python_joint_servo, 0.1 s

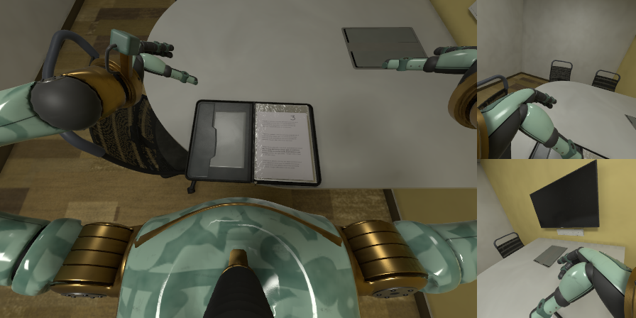R joints 153 79 87 139 80 105 -37, 347 -271 469, 80 31 -52, 32 -95 -7, 69, tips 13 -10 103, 15 89 104, 4 54 94. L joints 160 57 51 138 70 53 -34, 400 109 414, 45 -70 -56, -83 -56 4, 81, tips 13 10 103, 18 -89 104, 3 -89 105. Torso joints 704. Camera 110 -1 668, 36 0 -93, 0 -100 0
right.servo_j([2.665, 1.371, 1.517, 2.424, 1.389, 1.836, -0.654])
right.gripper.move(0.069)
right.move_thumb(0.013, -0.010, 0.103)
right.move_index(0.015, 0.089, 0.104)
right.move_middle(0.004, 0.054, 0.094)
left.servo_j([2.793, 1.000, 0.882, 2.414, 1.216, 0.925, -0.589])
left.gripper.move(0.081)
left.move_thumb(0.013, 0.010, 0.103)
left.move_index(0.018, -0.089, 0.104)
left.move_middle(0.003, -0.089, 0.105)
torso.move(0.704)

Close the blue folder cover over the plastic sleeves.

right.gripper.move(0.061)
right.move_index(0.014, 0.089, 0.104)
right.move_middle(0.006, 0.037, 0.066)
